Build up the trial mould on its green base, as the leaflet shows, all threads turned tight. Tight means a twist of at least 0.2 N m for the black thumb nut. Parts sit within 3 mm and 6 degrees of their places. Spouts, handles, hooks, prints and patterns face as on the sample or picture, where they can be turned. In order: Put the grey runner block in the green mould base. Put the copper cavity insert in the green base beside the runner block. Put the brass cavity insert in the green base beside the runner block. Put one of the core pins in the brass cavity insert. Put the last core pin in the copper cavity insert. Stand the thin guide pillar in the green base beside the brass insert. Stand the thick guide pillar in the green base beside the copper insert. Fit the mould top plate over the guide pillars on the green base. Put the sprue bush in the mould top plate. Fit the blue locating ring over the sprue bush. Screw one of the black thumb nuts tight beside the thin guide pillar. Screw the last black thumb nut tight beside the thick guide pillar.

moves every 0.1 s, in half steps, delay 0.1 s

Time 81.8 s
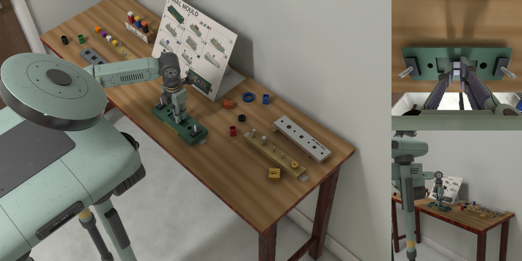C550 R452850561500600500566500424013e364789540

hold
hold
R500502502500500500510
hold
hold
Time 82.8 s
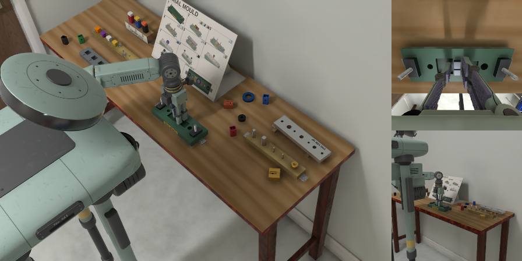C550 R452851562500600500566500425023e364789540

R500486498500500500516
R502468500502502500500
R508444504506512502500
R520434505512524501500
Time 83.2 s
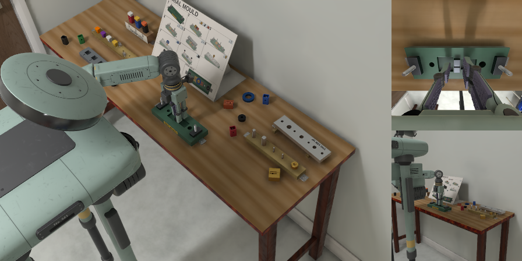C550 R452848562500600500565500424027e364788540

R543440510518534501500
R565452515522542501500
R591472521526550501500
R610488526528556497500
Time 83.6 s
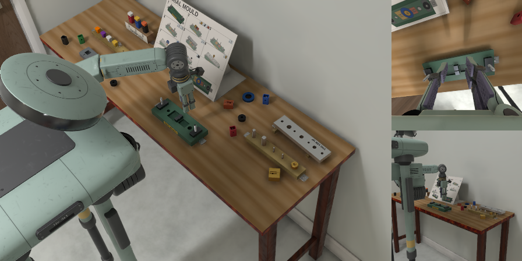C550 R462835564501599514543512410039e370781542

R620500528530558492500
R616506528530556490500
R597514523525550489500
R575524516519542489500
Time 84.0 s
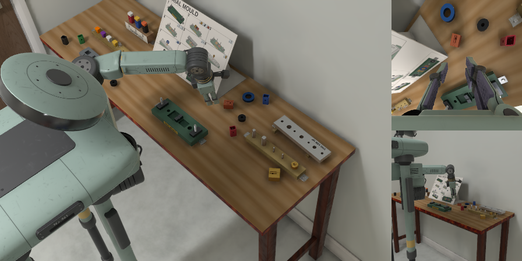C550 R484835569513595529509528405039e385780550

R545530510514530491500
R520528505510518493500
R506518502
hold
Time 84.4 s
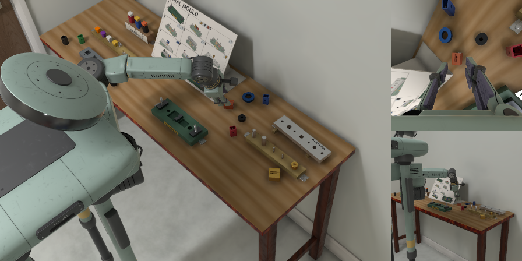C550 R495840571526590535489539409039e389785552

R500502500
hold
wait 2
R504504506494500504500
R509510512486500509500
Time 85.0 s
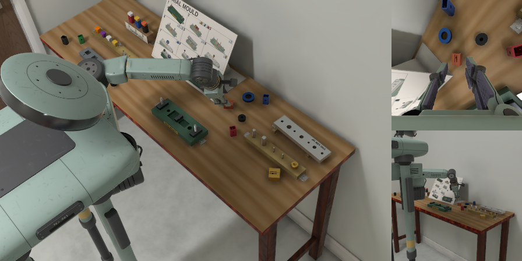C550 R495841571526590535489539409039e388786552

R513518519477500515500
R515522523469500522500
R517528523465500526500
R517534521463500528500
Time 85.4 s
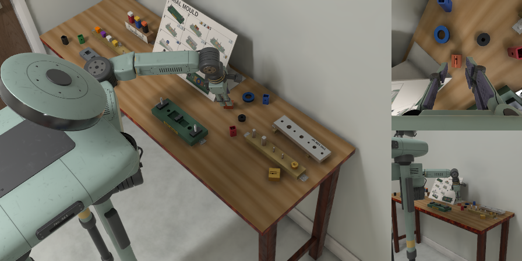C550 R497844575517596521486524404039e397787555

R513536513473500521500
R506532506483500513500
R500528502492500506500
R500522500
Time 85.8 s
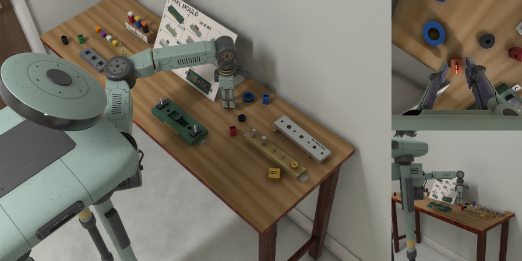C550 R500850578502600502484502401039e411791558

hold
R500504500
hold
hold
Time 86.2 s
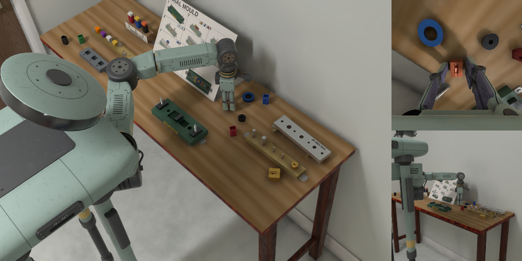C550 R500854578500600500484500401039e411792558

R500500500500500500461
hold
hold
hold
hold
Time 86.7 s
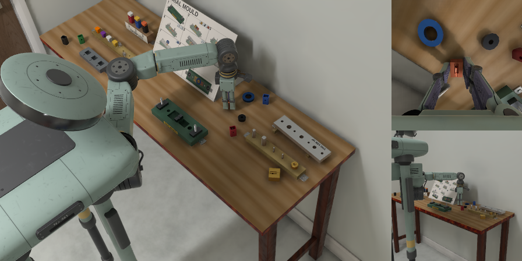C550 R500854578500600500484500401026e411792558

hold
hold
hold
hold
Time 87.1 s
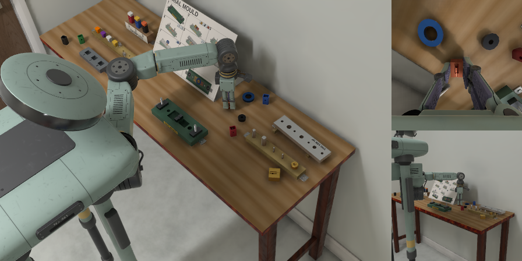C550 R500854578500600500484500401026e411792558

hold
R496484498500504500500
R490468495500508500500
R469454486500518500500
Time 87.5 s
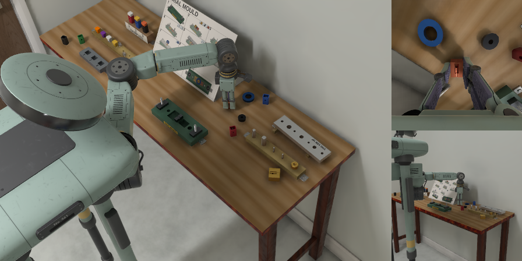C550 R500853578500600500483500402026e411792558

R447452473500528500500e448486493
R422460458500538500500
R405472447500546500500
R395484443498548502500
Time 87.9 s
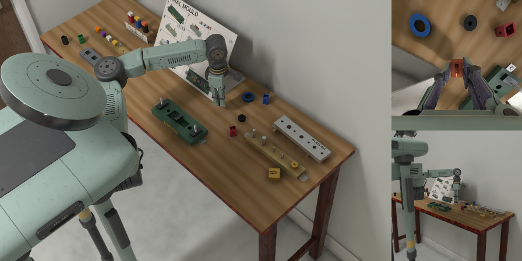C550 R489844573501600500464501407026e400789556

R393492443498548502500
R401498447498544502500
R411502451498540502500
R432506461498530502500
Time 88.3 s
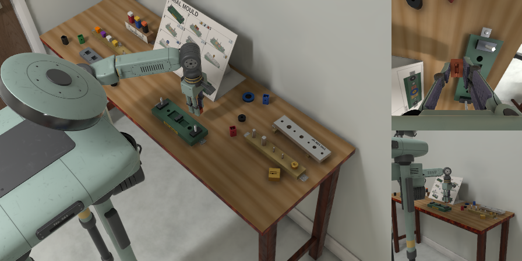C550 R468842561501600501435501424026e378789549

R455512476498518500500
R475518487
R492522494
R500516498
